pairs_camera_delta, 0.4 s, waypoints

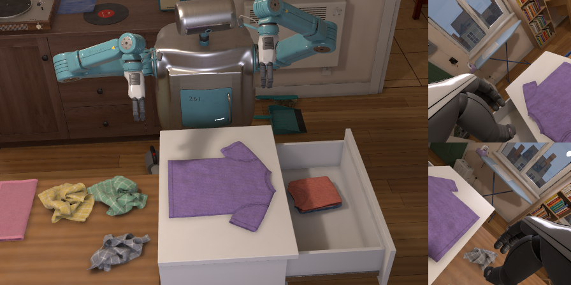R -239 -100 1930, 2 76 65, 5 65 -76, 36, tips 15 22 124, 21 72 125, 4 75 125. L 157 -197 1836, 2 77 64, -5 -64 77, 37, tips 16 -22 124, 21 -72 125, 4 -74 125. Base. Camera 1600, -2 -76 -65

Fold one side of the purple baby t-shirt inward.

R: position x=+61 y=+52 z=+31 rotation rx=-0.1 ry=+0.0 rz=-0.1 grip=+4 thumb thumb_x=-1 thumb_y=-3 thumb_z=+0 index index_x=+0 index_y=+2 index_z=+0 middle middle_x=+0 middle_y=+0 middle_z=+0 | L: position x=+116 y=+48 z=+82 rotation rx=+0.9 ry=+0.0 rz=+0.0 grip=+3 thumb thumb_x=+0 thumb_y=+2 thumb_z=+1 index index_x=+0 index_y=-2 index_z=+0 middle middle_x=+0 middle_y=+0 middle_z=+0
